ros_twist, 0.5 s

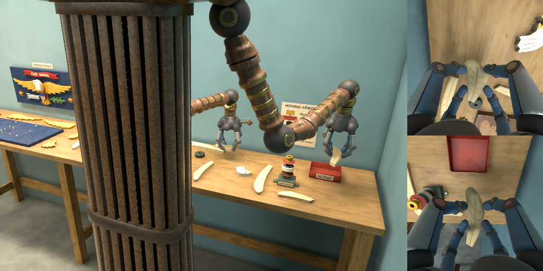R 492 -639 1069, 0 0 -100, -68 -73 0, 53, tips 0 -36 178, 37 0 178, 1 36 178, -36 -1 178. L 632 -94 942, 0 0 -100, -55 -84 0, 61, tips 0 41 179, 39 -1 178, 1 -39 178, -41 1 179. Base. Camera -894 -566 1664, 85 35 -38, 38 -93 0

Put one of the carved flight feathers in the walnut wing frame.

right_twist: {linear: {x: 0.000, y: 0.000, z: 0.000}, angular: {x: 0.00, y: 0.00, z: 0.00}}
right_gripper: {position: 0.038}
right_thumb: {thumb_x: 0.000, thumb_y: 0.000, thumb_z: 0.000}
right_index: {index_x: 0.000, index_y: 0.000, index_z: 0.000}
right_middle: {middle_x: -0.003, middle_y: 0.002, middle_z: 0.001}
right_ring: {ring_x: 0.000, ring_y: 0.000, ring_z: 0.000}
left_twist: {linear: {x: 0.000, y: 0.001, z: 0.000}, angular: {x: 0.00, y: 0.00, z: 0.00}}
left_gripper: {position: 0.046}
left_thumb: {thumb_x: 0.000, thumb_y: 0.000, thumb_z: 0.000}
left_index: {index_x: 0.000, index_y: 0.000, index_z: 0.000}
left_middle: {middle_x: -0.002, middle_y: 0.000, middle_z: 0.000}
left_ring: {ring_x: 0.002, ring_y: -0.003, ring_z: -0.001}
cmd_vel: {linear: {x: -0.025, y: 0.269}, angular: {z: 0.007}}
